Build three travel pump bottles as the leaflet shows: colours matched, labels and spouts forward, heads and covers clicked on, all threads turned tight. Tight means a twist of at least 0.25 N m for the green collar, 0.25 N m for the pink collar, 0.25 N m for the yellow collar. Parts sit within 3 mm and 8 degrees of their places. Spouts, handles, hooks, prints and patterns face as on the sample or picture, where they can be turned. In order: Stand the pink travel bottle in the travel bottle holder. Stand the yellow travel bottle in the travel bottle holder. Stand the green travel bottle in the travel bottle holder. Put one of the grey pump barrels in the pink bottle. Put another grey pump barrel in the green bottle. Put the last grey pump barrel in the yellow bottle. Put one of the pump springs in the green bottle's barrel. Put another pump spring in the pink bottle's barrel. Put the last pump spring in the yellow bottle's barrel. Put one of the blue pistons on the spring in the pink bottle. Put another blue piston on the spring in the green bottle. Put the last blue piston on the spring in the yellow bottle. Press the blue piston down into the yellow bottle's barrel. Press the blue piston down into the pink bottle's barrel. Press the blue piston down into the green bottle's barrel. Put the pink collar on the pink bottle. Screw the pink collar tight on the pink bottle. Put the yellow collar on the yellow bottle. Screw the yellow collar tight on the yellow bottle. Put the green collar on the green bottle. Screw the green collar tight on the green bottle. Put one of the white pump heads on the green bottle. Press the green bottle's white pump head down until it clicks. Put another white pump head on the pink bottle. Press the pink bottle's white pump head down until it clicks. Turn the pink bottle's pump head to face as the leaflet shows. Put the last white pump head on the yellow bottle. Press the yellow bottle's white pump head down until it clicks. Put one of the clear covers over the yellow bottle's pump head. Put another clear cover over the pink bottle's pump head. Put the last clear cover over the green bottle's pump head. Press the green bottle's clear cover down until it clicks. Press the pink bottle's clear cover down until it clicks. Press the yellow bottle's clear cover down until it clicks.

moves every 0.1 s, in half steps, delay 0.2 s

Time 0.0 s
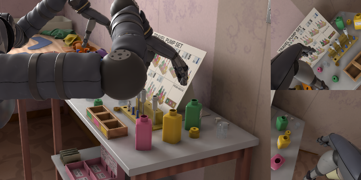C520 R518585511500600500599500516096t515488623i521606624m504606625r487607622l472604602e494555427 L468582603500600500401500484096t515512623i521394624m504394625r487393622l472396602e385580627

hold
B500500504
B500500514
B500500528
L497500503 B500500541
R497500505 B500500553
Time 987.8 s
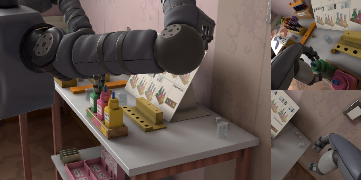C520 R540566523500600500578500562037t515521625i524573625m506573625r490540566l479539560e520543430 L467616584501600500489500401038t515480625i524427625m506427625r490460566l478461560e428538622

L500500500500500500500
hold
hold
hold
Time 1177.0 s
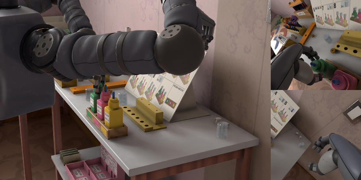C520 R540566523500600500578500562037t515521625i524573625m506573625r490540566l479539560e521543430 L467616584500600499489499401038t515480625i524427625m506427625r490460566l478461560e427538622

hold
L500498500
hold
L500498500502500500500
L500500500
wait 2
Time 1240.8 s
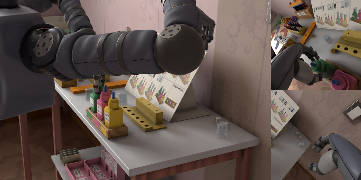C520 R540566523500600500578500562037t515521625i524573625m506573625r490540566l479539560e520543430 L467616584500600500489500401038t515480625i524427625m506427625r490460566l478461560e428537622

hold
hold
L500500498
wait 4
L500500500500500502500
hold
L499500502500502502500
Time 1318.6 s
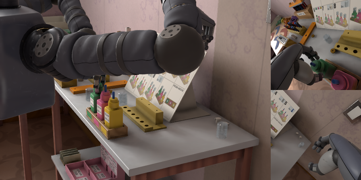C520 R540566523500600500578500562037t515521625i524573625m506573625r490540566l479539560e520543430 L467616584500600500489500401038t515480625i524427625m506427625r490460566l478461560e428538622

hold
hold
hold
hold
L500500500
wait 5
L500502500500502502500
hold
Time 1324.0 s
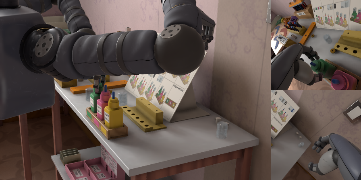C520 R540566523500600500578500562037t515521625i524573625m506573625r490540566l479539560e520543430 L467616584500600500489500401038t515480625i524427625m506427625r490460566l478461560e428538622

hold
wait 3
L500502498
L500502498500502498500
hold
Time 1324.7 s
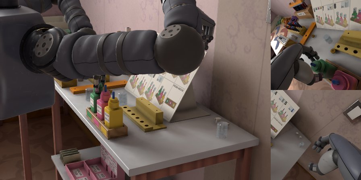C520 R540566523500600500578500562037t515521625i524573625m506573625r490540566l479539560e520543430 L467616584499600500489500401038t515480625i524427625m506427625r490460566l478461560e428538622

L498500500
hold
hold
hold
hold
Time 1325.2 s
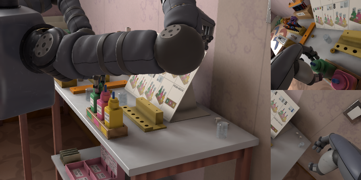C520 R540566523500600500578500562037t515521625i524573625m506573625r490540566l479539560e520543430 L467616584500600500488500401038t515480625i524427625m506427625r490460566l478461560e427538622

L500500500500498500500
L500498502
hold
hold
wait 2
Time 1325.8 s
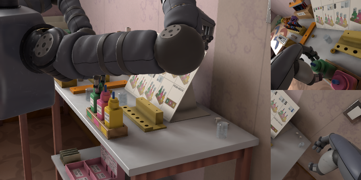C520 R540566523500600500578500562037t515521625i524573625m506573625r490540566l479539560e520543430 L467616584500600500489500401038t515480625i524427625m506427625r490460566l478461560e427538622

hold
hold
L498500499500500502500
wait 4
L500502500
hold
L502500500500500498500
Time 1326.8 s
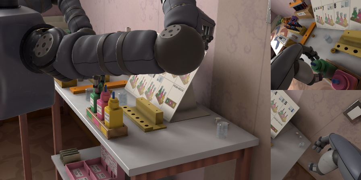C520 R540566523500600500578500562037t515521625i524573625m506573625r490540566l479539560e520543430 L467616584499600500489500401038t515480625i524427625m506427625r490460566l478461560e428538622

hold
hold
hold
hold
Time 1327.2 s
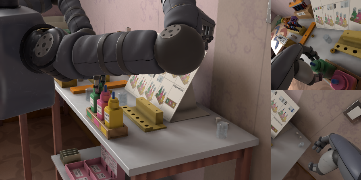C520 R540566523500600500578500562037t515521625i524573625m506573625r490540566l479539560e520543430 L467616584500600500489500401038t515480625i524427625m506427625r490460566l478461560e428538622

hold
L499500502
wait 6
L500498500500502502500
hold
L500498498500500500500
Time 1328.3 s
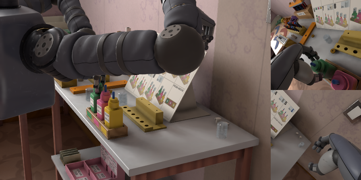C520 R540566523500600500578500562037t515521625i524573625m506573625r490540566l479539560e520543430 L467616584500600500489500401038t515480625i524427625m506427625r490460566l478461560e427538622

hold
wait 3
L498502500
hold
hold
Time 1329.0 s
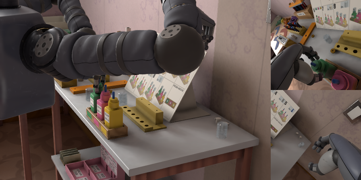C520 R540566523500600500578500562037t515521625i524573625m506573625r490540566l479539560e520543430 L467616584500600500488500401038t515480625i524427625m506427625r490460566l478461560e428538622

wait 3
L500500502
L502500501500498498500
hold
L500500500500500500500
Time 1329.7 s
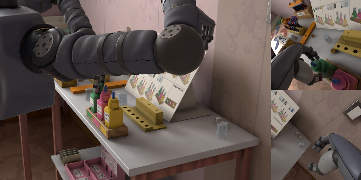C520 R540566523500600500578500562037t515521625i524573625m506573625r490540566l479539560e520543430 L467616584500600500488500401038t515480625i524427625m506427625r490460566l478461560e427538622

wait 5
L500500498
hold
hold
L498498500
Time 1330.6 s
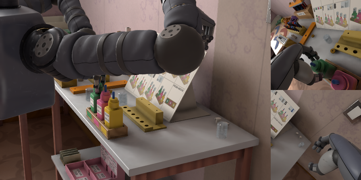C520 R540566523500600500578500562037t515521625i524573625m506573625r490540566l479539560e520543430 L467616584500600500489500401038t515480625i524427625m506427625r490460566l478461560e428538622

hold
hold
L500500500
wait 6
L500500500500502502500
hold
hold
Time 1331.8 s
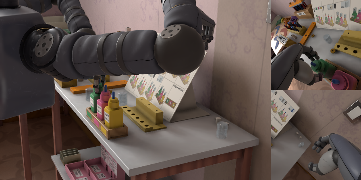C520 R540566523500600500578500562037t515521625i524573625m506573625r490540566l479539560e520543430 L467616584500600500489500401038t515480625i524427625m506427625r490460566l478461560e428538622

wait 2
L500500500500500498500
L500500500500498498500
Le500496500
hold
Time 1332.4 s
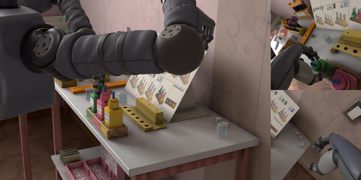C520 R540566523500600500578500562037t515521625i524573625m506573625r490540566l479539560e520543430 L467616584500600500488500401038t515480625i524427625m506427625r490460566l478461560e428538622

hold
hold
hold
hold
hold
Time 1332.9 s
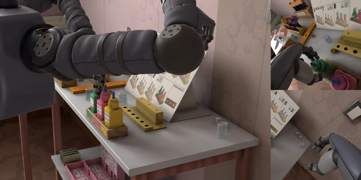C520 R540566523500600500578500562037t515521625i524573625m506573625r490540566l479539560e520543430 L467616584500600500489500401038t515480625i524427625m506427625r490460566l478461560e428538622

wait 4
L498500500
hold
L500500500502502500500
hold
L500500500500500500500
hold
hold
hold
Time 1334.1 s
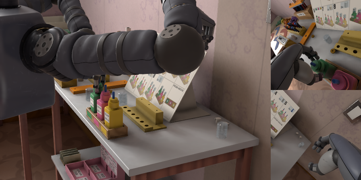C520 R540566523500600500578500562037t515521625i524573625m506573625r490540566l479539560e520543430 L467616584500600500488500401038t515480625i524427625m506427625r490460566l478461560e428538622

hold
hold
L500500500498498500500
hold
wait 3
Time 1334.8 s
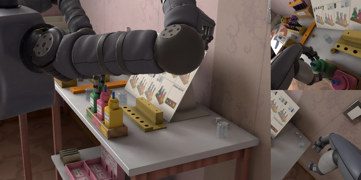C520 R540566523500600500578500562037t515521625i524573625m506573625r490540566l479539560e520543430 L467616584500600499489499401038t515480625i524427625m506427625r490460566l478461560e428538622

hold
L498498500502502501500
hold
L500500500500500500500
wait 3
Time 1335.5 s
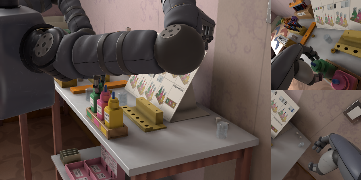C520 R540566523500600500578500562037t515521625i524573625m506573625r490540566l479539560e520543430 L467616584500600500489500401038t515480625i524427625m506427625r490460566l478461560e428538622

hold
hold
hold
hold
L500500500500500498500
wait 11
L500500500500502502500
hold
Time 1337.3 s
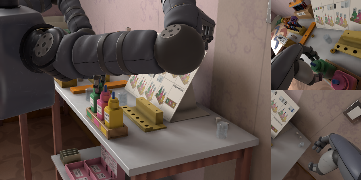C520 R540566523500600500578500562037t515521625i524573625m506573625r490540566l479539560e520543430 L467616584500600500489500401038t515480625i524427625m506427625r490460566l478461560e427538622

hold
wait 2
L500498498500498500500
hold
hold
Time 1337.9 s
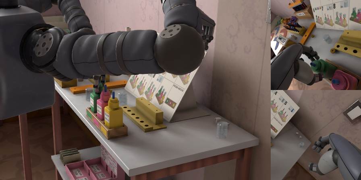C520 R540566523500600500578500562037t515521625i524573625m506573625r490540566l479539560e520543430 L467616584500600500488500401038t515480625i524427625m506427625r490460566l478461560e428538622

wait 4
L499502502500500498500
hold
hold
hold
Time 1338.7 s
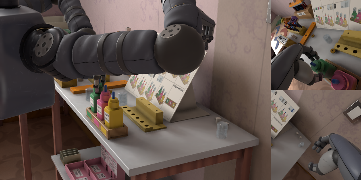C520 R540566523500600500578500562037t515521625i524573625m506573625r490540566l479539560e520543430 L467616584500600500489500401038t515480625i524427625m506427625r490460566l478461560e428538622

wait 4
L501498498
hold
L500500500
hold
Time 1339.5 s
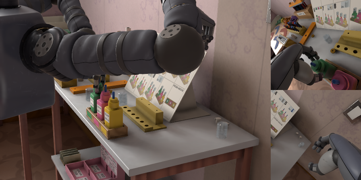C520 R540566523500600500578500562037t515521625i524573625m506573625r490540566l479539560e520543430 L467616584500600500489500401038t515480625i524427625m506427625r490460566l478461560e428538622

hold
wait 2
L500500500500500502500
L498500500
hold
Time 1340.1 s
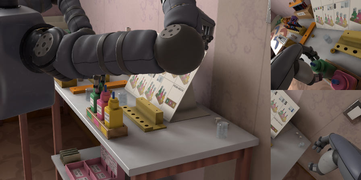C520 R540566523500600500578500562037t515521625i524573625m506573625r490540566l479539560e520543430 L467616584500600500489500401038t515480625i524427625m506427625r490460566l478461560e428538622

hold
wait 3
L500500500500502500500
hold
L500498500
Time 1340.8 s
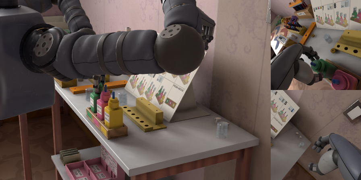C520 R540566523500600500578500562037t515521625i524573625m506573625r490540566l479539560e520543430 L467616584500600500489500401038t515480625i524427625m506427625r490460566l478461560e428538622

hold
hold
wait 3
L500502500500498498500
hold
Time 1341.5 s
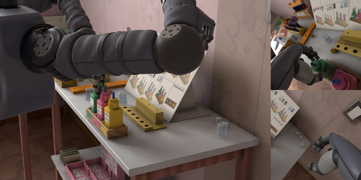C520 R540566523500600500578500562037t515521625i524573625m506573625r490540566l479539560e520543430 L467616584500600500488500401038t515480625i524427625m506427625r490460566l478461560e428538622

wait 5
L500498502502500500500
hold
hold
hold
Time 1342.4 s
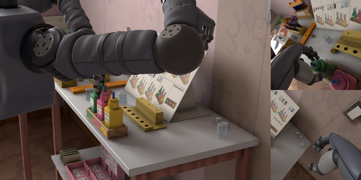C520 R540566523500600500578500562037t515521625i524573625m506573625r490540566l479539560e520543430 L467616584500600500489500401038t515480625i524427625m506427625r490460566l478461560e428538622

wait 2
L498500499498500500500
hold
L500502498
hold
L500500500
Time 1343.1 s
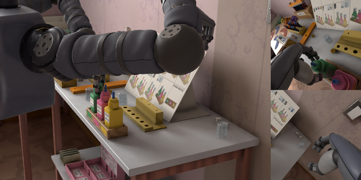C520 R540566523500600500578500562037t515521625i524573625m506573625r490540566l479539560e520543430 L467616584500600500489500401038t515480625i524427625m506427625r490460566l478461560e427538622

hold
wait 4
L500500500500502502500
hold
hold
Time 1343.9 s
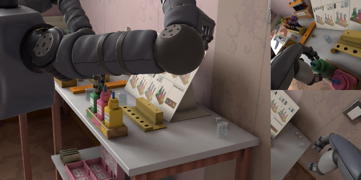C520 R540566523500600500578500562037t515521625i524573625m506573625r490540566l479539560e520543430 L467616584500600500488500401038t515480625i524427625m506427625r490460566l478461560e428538622

hold
hold
L500498502
L500498502500498498500
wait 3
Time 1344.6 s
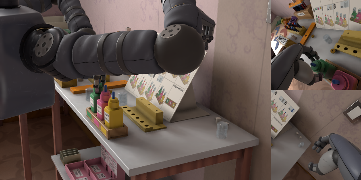C520 R540566523500600500578500562037t515521625i524573625m506573625r490540566l479539560e520543430 L467616584500600500488500401038t515480625i524427625m506427625r490460566l478461560e427538622

hold
L498500499
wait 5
L500502500500500502500
hold
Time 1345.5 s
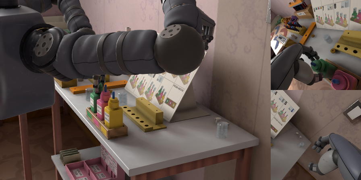C520 R540566523500600500578500562037t515521625i524573625m506573625r490540566l479539560e520543430 L467616584500600500489500401038t515480625i524427625m506427625r490460566l478461560e427538622

hold
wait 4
L502498500500502498500
hold
hold
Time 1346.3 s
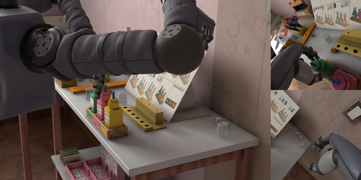C520 R540566523500600500578500562037t515521625i524573625m506573625r490540566l479539560e520543430 L467616584499600500489500401038t515480625i524427625m506427625r490460566l478461560e428538622

hold
hold
hold
L499500502
L499500502500498500500
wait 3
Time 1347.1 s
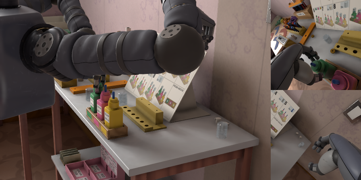C520 R540566523500600500578500562037t515521625i524573625m506573625r490540566l479539560e520543430 L467616584500600500488500401038t515480625i524427625m506427625r490460566l478461560e427538622

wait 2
L498500499502500501500
hold
L500500498500500500500
hold
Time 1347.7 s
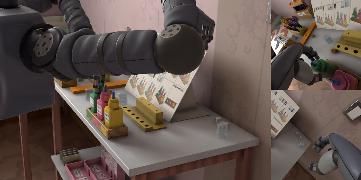C520 R540566523500600500578500562037t515521625i524573625m506573625r490540566l479539560e520543430 L467616584500600501489501401038t515480625i524427625m506427625r490460566l478461560e428538622

hold
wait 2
L500500502
hold
L500500502
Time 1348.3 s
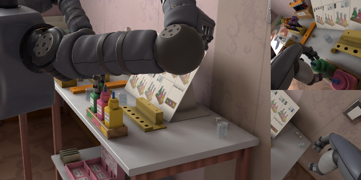C520 R540566523500600500578500562037t515521625i524573625m506573625r490540566l479539560e520543430 L467616584500600500489500401038t515480625i524427625m506427625r490460566l478461560e428538622

hold
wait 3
L500500498498500499500
hold
hold
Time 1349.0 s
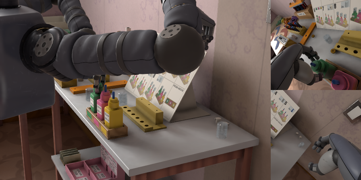C520 R540566523500600500578500562037t515521625i524573625m506573625r490540566l479539560e520543430 L467616584500600500489500401038t515480625i524427625m506427625r490460566l478461560e428538622

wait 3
L500498500500502502500
hold
L500500502502500500500
hold
